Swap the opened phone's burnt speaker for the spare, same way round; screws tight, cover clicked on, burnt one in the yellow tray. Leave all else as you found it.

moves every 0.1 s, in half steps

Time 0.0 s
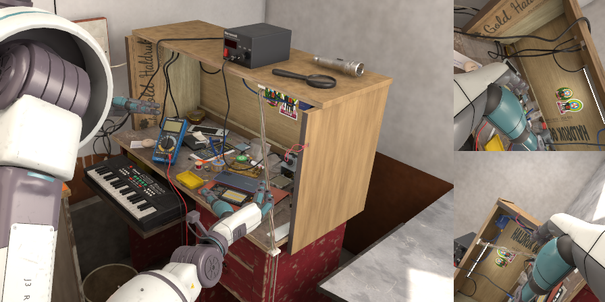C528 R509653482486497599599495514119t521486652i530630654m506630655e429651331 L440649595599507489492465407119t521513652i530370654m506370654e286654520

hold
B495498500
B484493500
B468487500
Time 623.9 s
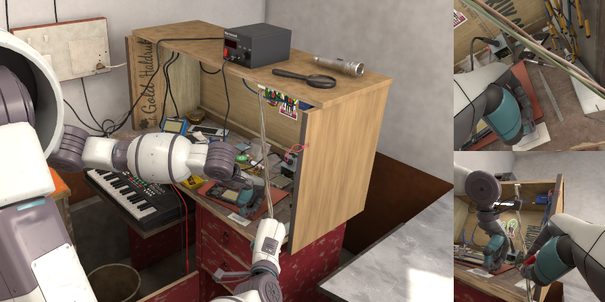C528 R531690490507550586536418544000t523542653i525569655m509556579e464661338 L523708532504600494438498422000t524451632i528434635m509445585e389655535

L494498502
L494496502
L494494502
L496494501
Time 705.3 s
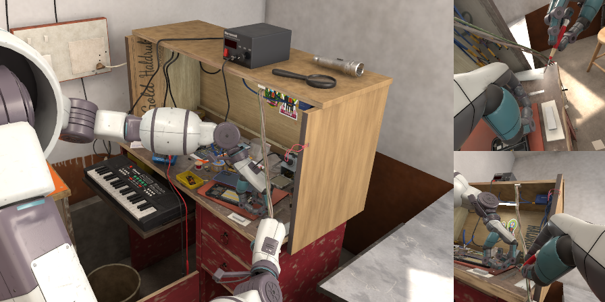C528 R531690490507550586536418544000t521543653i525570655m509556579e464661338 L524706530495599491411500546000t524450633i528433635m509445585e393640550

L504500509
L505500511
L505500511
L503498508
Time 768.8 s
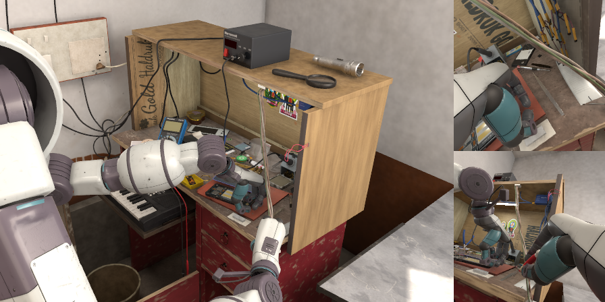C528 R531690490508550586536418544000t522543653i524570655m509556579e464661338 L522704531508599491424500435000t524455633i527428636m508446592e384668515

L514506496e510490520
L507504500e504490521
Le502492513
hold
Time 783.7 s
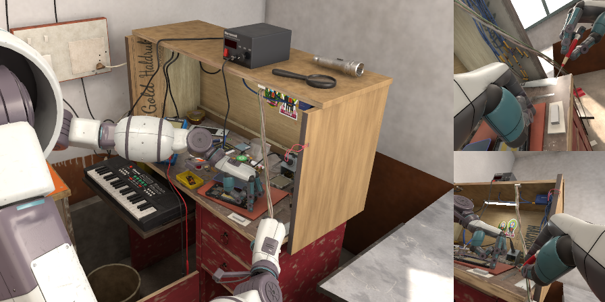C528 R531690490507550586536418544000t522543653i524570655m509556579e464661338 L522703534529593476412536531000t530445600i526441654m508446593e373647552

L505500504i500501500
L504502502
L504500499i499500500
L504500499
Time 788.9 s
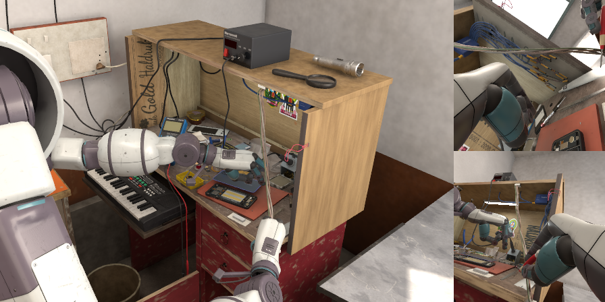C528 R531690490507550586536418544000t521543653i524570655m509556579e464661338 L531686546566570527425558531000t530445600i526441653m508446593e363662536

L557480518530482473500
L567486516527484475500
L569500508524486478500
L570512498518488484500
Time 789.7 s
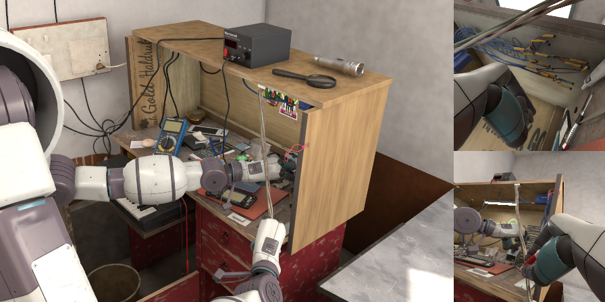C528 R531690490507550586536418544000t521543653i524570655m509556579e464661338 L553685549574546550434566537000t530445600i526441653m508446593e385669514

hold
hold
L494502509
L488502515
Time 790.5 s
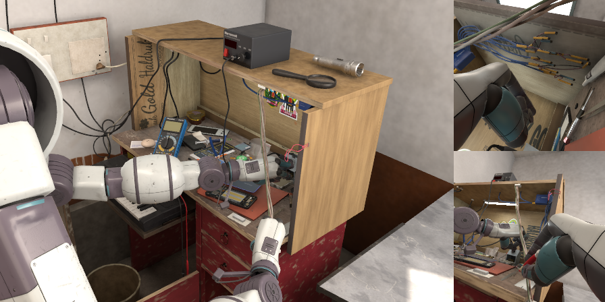C528 R531690490507550586536418544000t521543653i524570655m509556579e464661338 L551685551573545551434566536000t530445600i526441653m508446593e383669514

L496498501
L471488500497502502500
L447478499493504507500
L431484497485508514500
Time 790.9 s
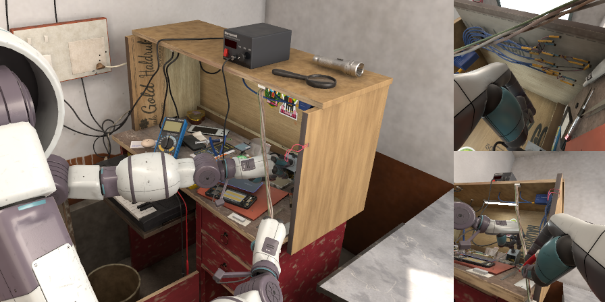C528 R531690490507550586536418544000t521543653i524570655m509556579e464661338 L546683550573548549433565535000t530445600i526441653m508446593e378670516

L431498490479512519500
L435516485475516524500
L443524482471518526500e445458591
L455524486469518530500e465440604
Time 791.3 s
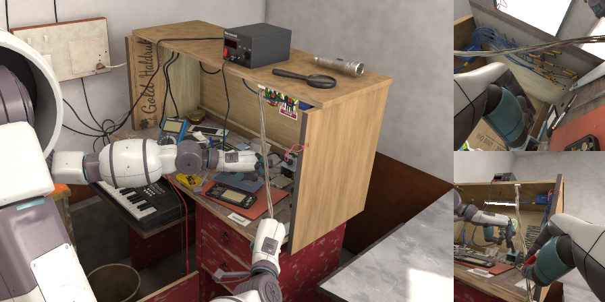C528 R531690490507550586536418544000t521543653i524570655m509556579e464661338 L534684547569563536428561532000t530445600i526441653m508446593e364665530

L468524487466520532500e486418619
L477522494464522533500e506400627
L481528496464522536500
L485532495464522536500
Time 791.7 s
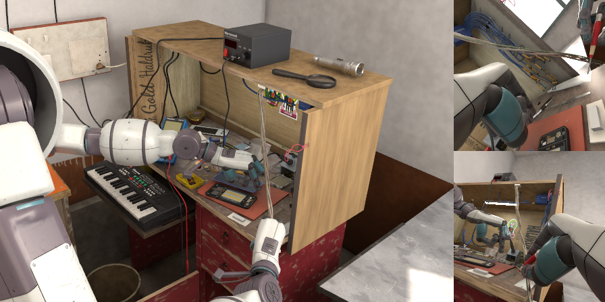C528 R531690490508550586536418544000t521543653i524570655m509556579e464661338 L527691543554584508419550530000t530445600i526441653m508446593e364649552

L492532491464520536500
L500532486464520533500
L507532481467518531500
L507522488479512519500
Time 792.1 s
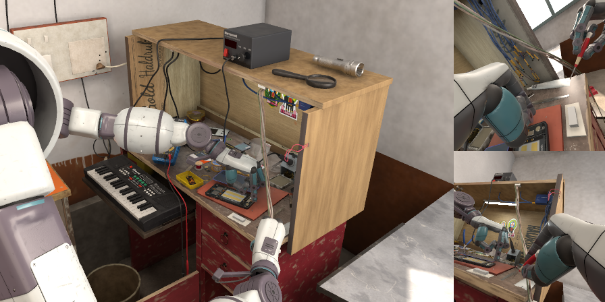C528 R531690490508550586536418544000t521543653i524570655m509556579e464661338 L525697540536592483413539530000t530445600i526441653m508446593e374640558

L504512495491506508500
L500506500
hold
hold
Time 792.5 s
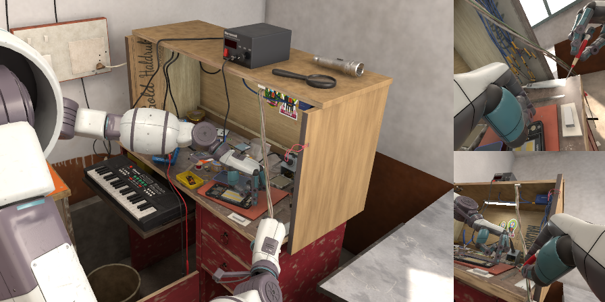C528 R531690490507550586536418544000t521543653i524570655m509556579e464661338 L525700539529593476412536531000t530445600i526441653m508446593e377640557

hold
L500504488
L496506479
L495508474
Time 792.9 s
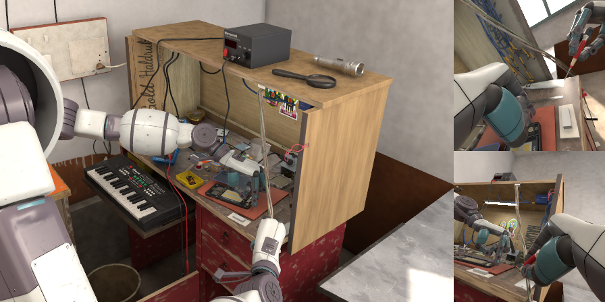C528 R531690490507550586536418544000t521543653i524570655m509556579e464661338 L525701537529593476412536531000t530445600i526441653m508446593e377641556

L497508481
L500508486
L501508494
L502506499
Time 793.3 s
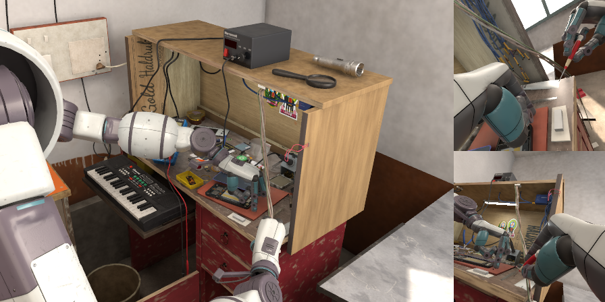C528 R531690490507550586536418544000t521543653i524570655m509556579e464661338 L525702534529593476412536531000t530445600i526441653m508446593e376642555

L500506500
hold
L500504500
hold
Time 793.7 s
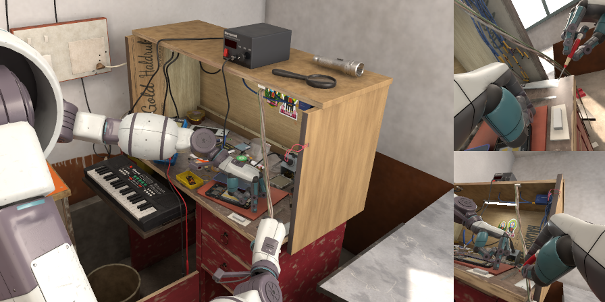C528 R531690490507550586536418544000t521543653i524570655m509556579e464661338 L525703534529593476412536531000t530445600i526441653m508446593e376642555

hold
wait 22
L500502500
hold
hold
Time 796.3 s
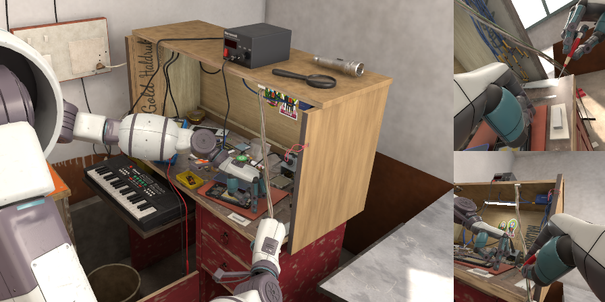C528 R531690490507550586536418544000t521543653i524570655m509556579e464661338 L525703534529593476412536531000t530445600i526441653m508446593e377643555

hold
hold
hold
hold
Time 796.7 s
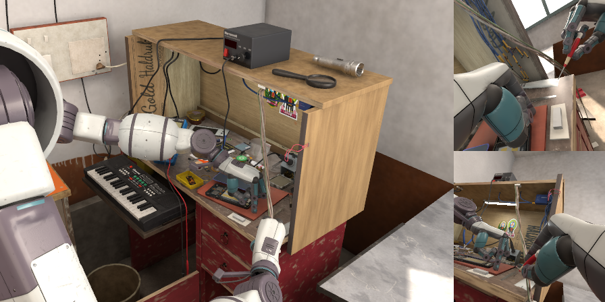C528 R531690490507550586536418544000t521543653i524570655m509556579e464661338 L525703534529593476412536531000t530445600i526441653m508446593e377643555

hold
hold
hold
hold
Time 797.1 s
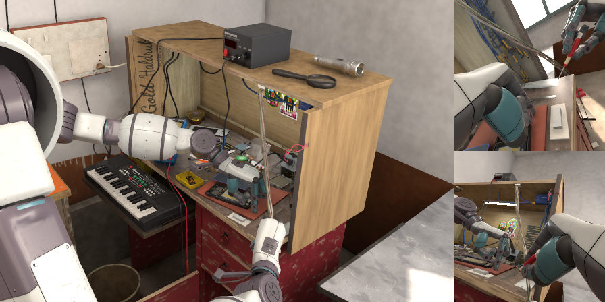C528 R531690490507550586536418544000t521543653i524570655m509556579e464661338 L525703534529593476412536531000t530445600i526441653m508446593e377643555

hold
hold
Li500501500
hold
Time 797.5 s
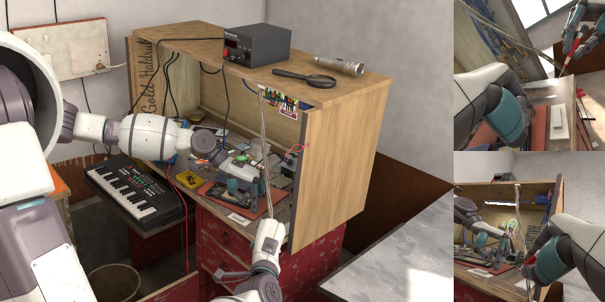C528 R531690490507550586536418544000t521543653i524570655m509556579e464661338 L525703534529593476412536531000t530445600i526441653m508446593e377643555

Li500501500
hold
Li500501500
hold
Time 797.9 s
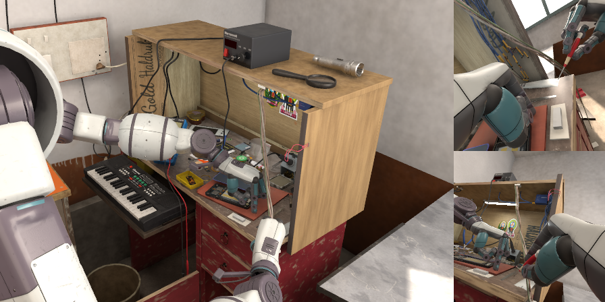C528 R531690490507550586536418544000t521543653i524570655m509556579e464661338 L525703534529593476412536531000t530446600i526441654m508446593e377643555

Li500500499
hold
hold
Li500499501
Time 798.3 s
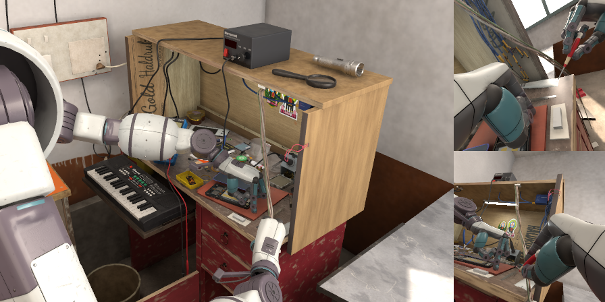C528 R531690490507550586536418544000t521543653i524570655m509556579e464661338 L525703534529593476412536531000t529446600i526441653m508446593e377643555

hold
hold
hold
Li499498501
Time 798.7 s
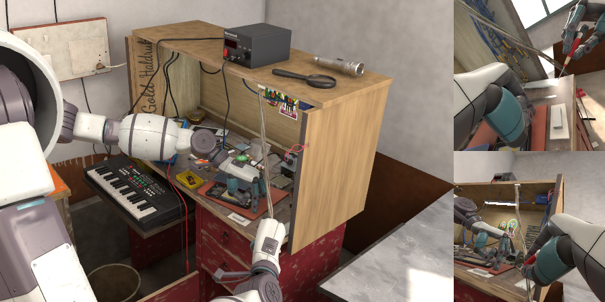C528 R531690490507550586536418544000t521543653i524570655m509556579e464661338 L525703534529593476412536531000t530445600i526440654m508446593e377643555

Li499499501
Li500501500
L498500501
hold
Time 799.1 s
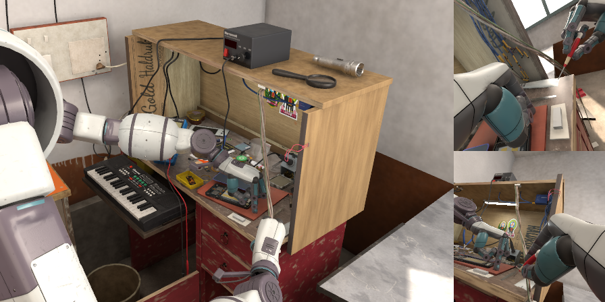C528 R531690490507550586536418544000t521543653i524570655m509556579e464661338 L525703534529593476412536531000t530445600i526439654m508446593e376643555

L498500504
L498500504
L498500504
hold
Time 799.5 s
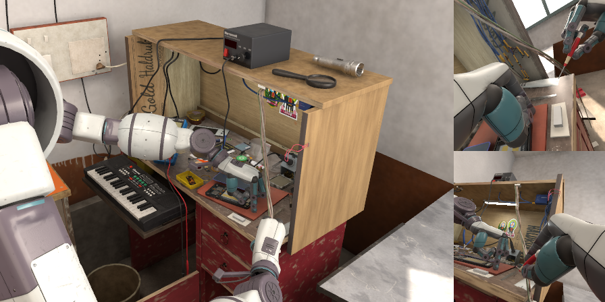C528 R531690490507550586536418544000t521543653i524570655m509556579e464661338 L524703534529593476412536531000t530445600i526439654m508446593e376643555

L499500503
L498498504
hold
L498498501
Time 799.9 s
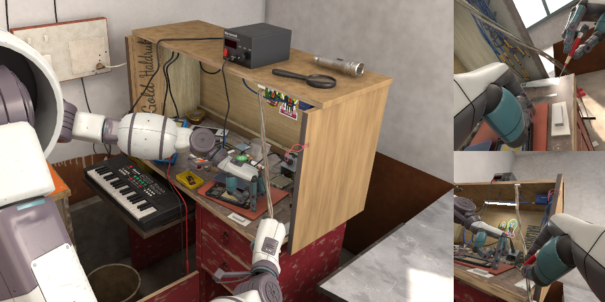C528 R531690490507550586536418544000t521543653i524570655m509556579e464661338 L524703535529593476412536531000t530445600i526439654m508446593e376642555

L498500501
L499500503
L498498504
hold
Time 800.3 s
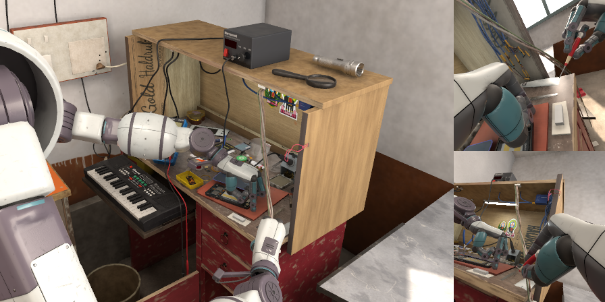C528 R531690490507550586536418544000t521543653i524570655m509556579e464661338 L523703535529593476412536531000t530445600i526439654m508446593e375642555

L498498504
hold
L498500504
hold
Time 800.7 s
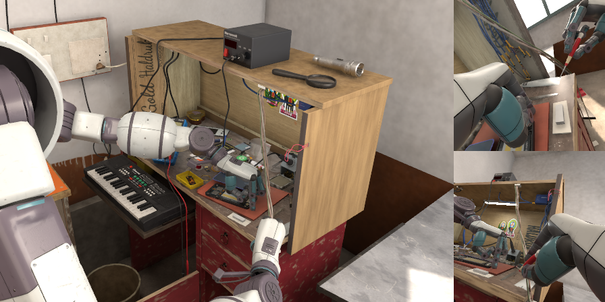C528 R531690490507550586536418544000t521543653i524570655m509556579e464661338 L523703536529593476412536531000t530445600i526439654m508446593e375642556

L498500504
L498500504
hold
L498500501
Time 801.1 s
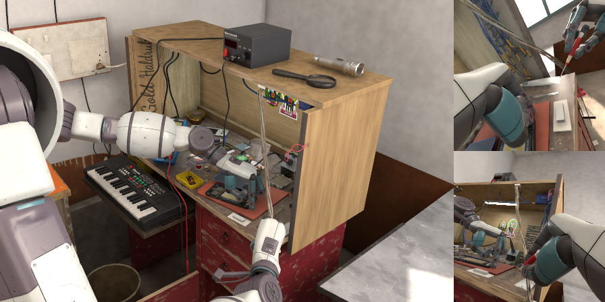C528 R531690490507550586536418544000t521543653i524570655m509556579e464661338 L523703537529593476412536531000t530445600i526439654m508446593e375642556

L498500501
hold
hold
hold
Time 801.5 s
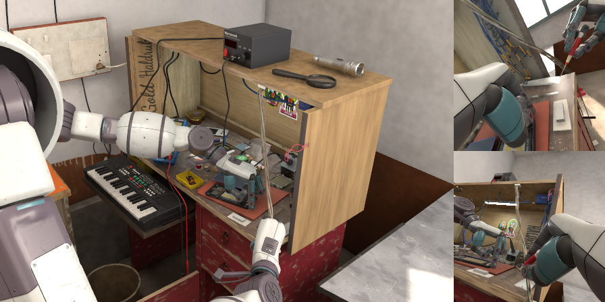C528 R531690490507550586536418544000t521543653i524570655m509556579e464661338 L522703537529593476412536531000t530445600i526439654m508446593e374642556

hold
hold
hold
hold
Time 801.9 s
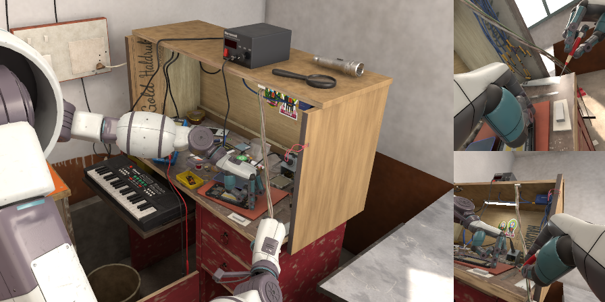C528 R531690490507550586536418544000t521543653i524570655m509556579e464661338 L522703537529593476412536531000t530445600i526439654m508446593e374642556

Rt502509498
hold
hold
hold
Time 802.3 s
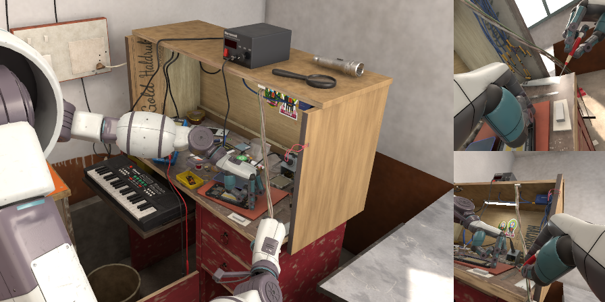C528 R531690490507550586536418544000t522543653i524570655m509556579e464661338 L522703537529593476412536531000t530445600i526439654m508446593e374642556

hold
hold
hold
hold
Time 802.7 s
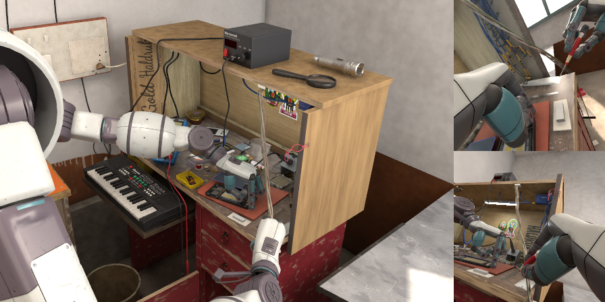C528 R531690490507550586536418544000t522543653i524570655m509556579e464661338 L522703537529593476412536531000t530445600i526439654m508446593e374642556

hold
hold
hold
hold
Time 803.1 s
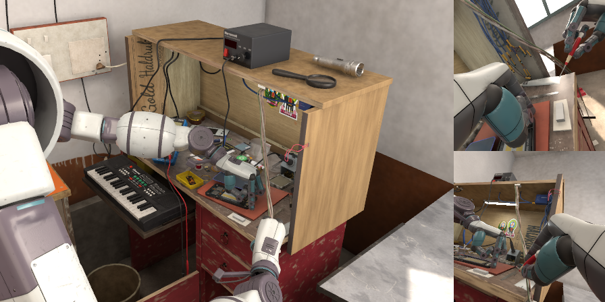C528 R531690490507550586536418544000t522543653i524570655m509556579e464661338 L522703537529593476412536531000t530445600i526439654m508446593e374642556

hold
hold
hold
hold
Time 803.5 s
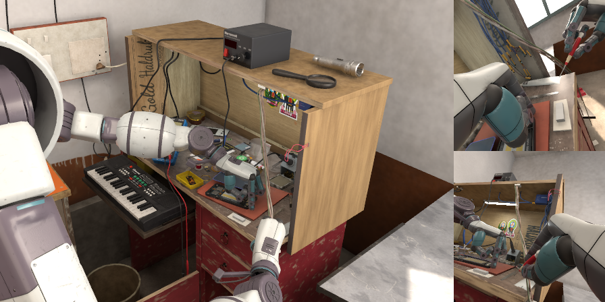C528 R531690490507550586536418544000t522543653i524570655m509556579e464661338 L522703537529593476412536531000t530445600i526439654m508446593e374642556

hold
hold
hold
hold
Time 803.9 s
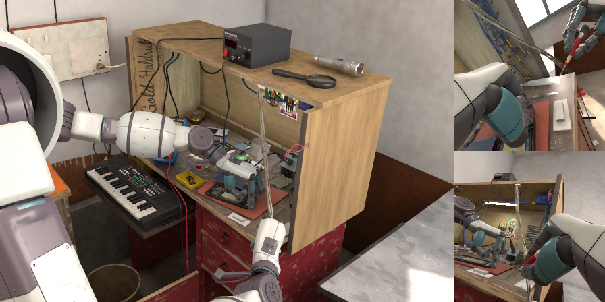C528 R531690490507550586536418544000t522543653i524570655m509556579e464661338 L522703537529593476412536531000t530445600i526439654m508446593e374642556

hold
hold
hold
hold
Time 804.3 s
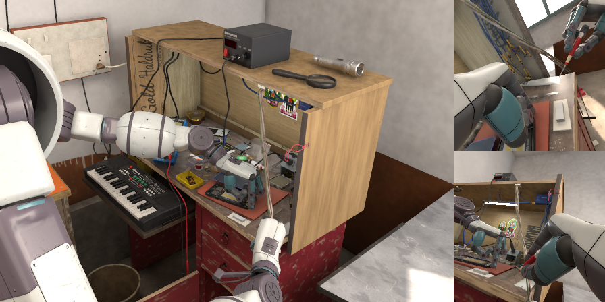C528 R531690490507550586536418544000t522543653i524570655m509556579e464661338 L522703537529593476412536531000t530445600i526439654m508446593e374642556

L500498500
hold
L500496500
L500494500
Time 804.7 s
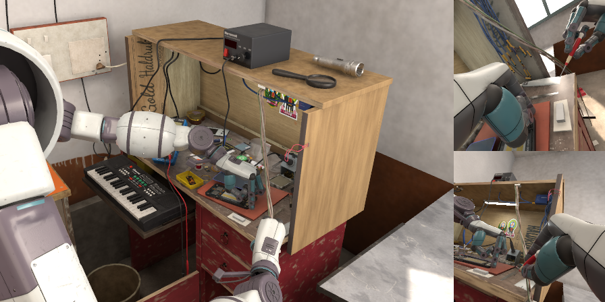C528 R531690490507550586536418544000t522543653i524570655m509556579e464661338 L522702537529593476412536531000t530445600i526439654m508446593e374642556

L500492500
L500492500
L501492502
L504492507
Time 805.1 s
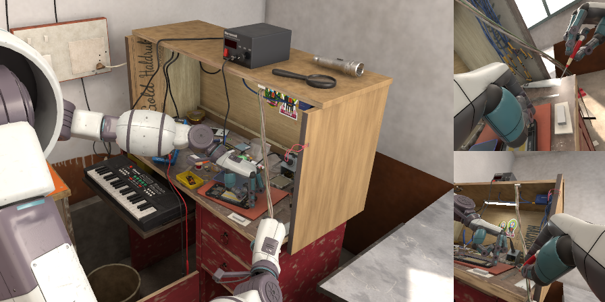C528 R531690490507550586536418544000t522543653i524570655m509556579e464661338 L523701537529593476412536531000t530445600i526439654m508446593e374641557

L509494511
L511498514
L513498513
L508498509
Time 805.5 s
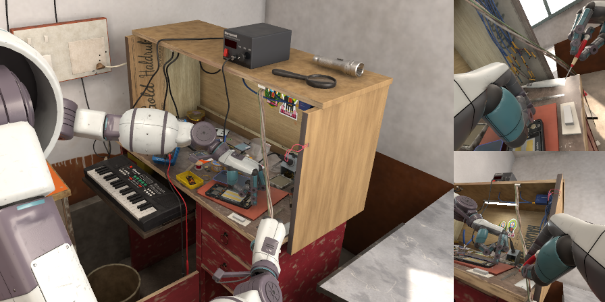C528 R531690490507550586536418544000t522543653i524570655m509556579e464661338 L525700539529593476412536531000t530445600i526439654m508446593e377641556

hold
L500500500
hold
L500498500501496502500
L499492498500482507500
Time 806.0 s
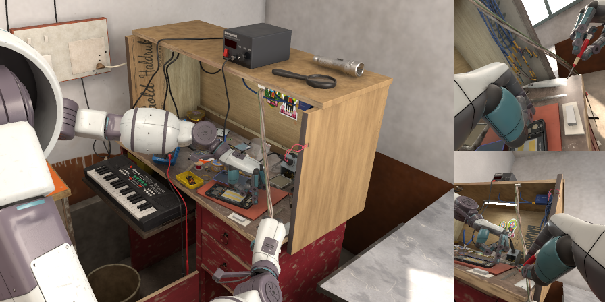C528 R531690490507550586536418544000t522543653i524570655m509556579e464661338 L525700540529593476412535531000t530445600i526439654m508446593e377641556

L498482497498468511500e480494510
L495480496497460514500e477506501
L491488494498458516500e479520490
L490496492498456516500
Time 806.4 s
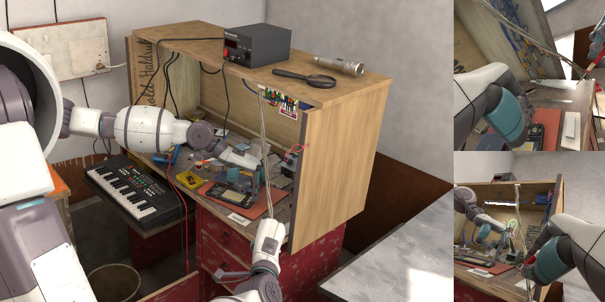C528 R531690490507550586536418544000t522543653i524570655m509556579e464661338 L524697539525595482404527507000t530445600i526439654m508446593e373641557

L490498492496452517500
L490496492496450517500
L488498493498450518500
L488500493499452520500
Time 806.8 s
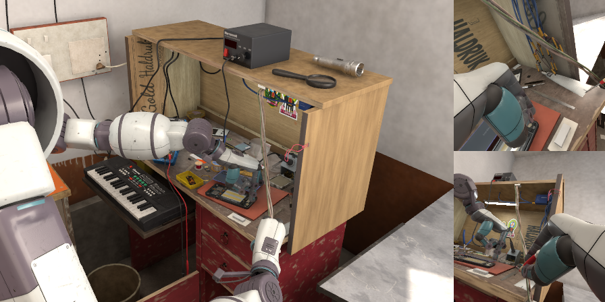C528 R531690490507550586536418544000t522543653i524570655m509556579e464661338 L522696538519597486405515473000t530445600i526439654m508446593e372650549

L488498496500450519500
L487498494500450519500
L487500492499450520500
L490500495498462516500e531512470
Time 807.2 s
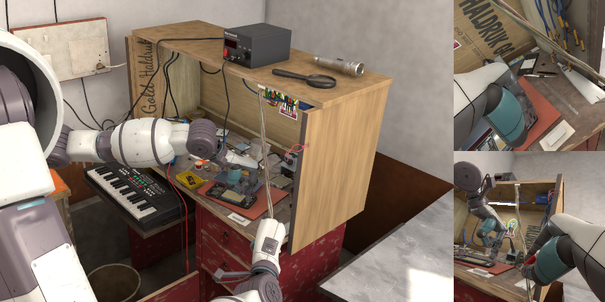C528 R531690490507550586536418544000t522543653i524570655m509556579e464661338 L519695538511599490419503442000t530445600i526439654m508446593e377656540

L495502496501480509500
L497502499
hold
hold
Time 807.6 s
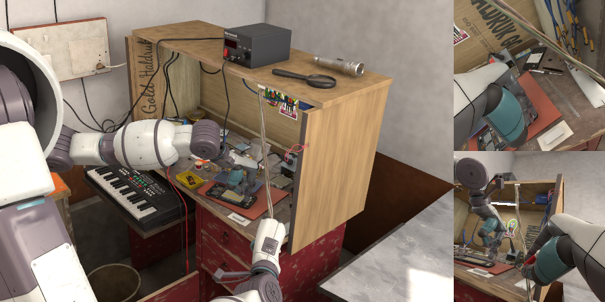C528 R531690490507550586536418544000t522543653i524570655m509556579e464661338 L518696537509599491424500435000t530445600i526439654m508446593e379657538

hold
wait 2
L499502498
hold
hold
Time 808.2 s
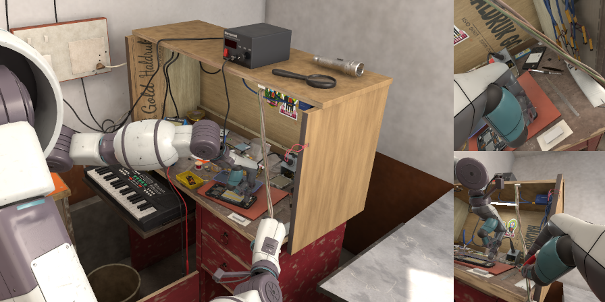C528 R531690490507550586536418544000t522543653i524570655m509556579e464661338 L518696537508599491424500435000t530445600i526439654m508446593e379657538

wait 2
Lt500499506i499491502
Lt497510536i497474505
Lt494539552i496448503
Lt493562541i497449498
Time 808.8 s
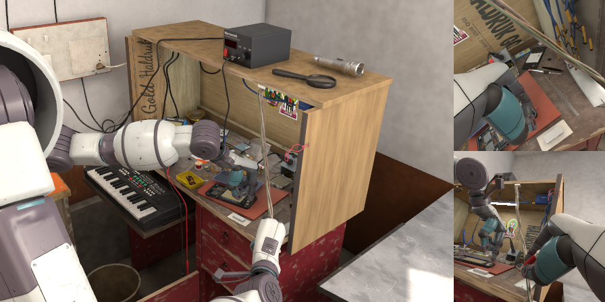C528 R531690490507550586536418544000t522543653i524570655m509556579e464661338 L518696537508599491424500435008t526456636i523411659m508446593e379657538

Lt495556516i499467496
Lt498529501i500480495
Lt499511498
Lt500505498
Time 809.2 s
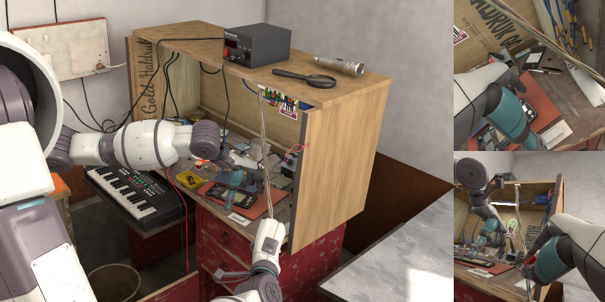C528 R531690490507550586536418544000t522543653i524570655m509556579e464661338 L518696537508599491424500435081t521510653i522373653m508446593e379657538

Lt500504499
Li500499500
Lt500501500
Lt500494502i500505502
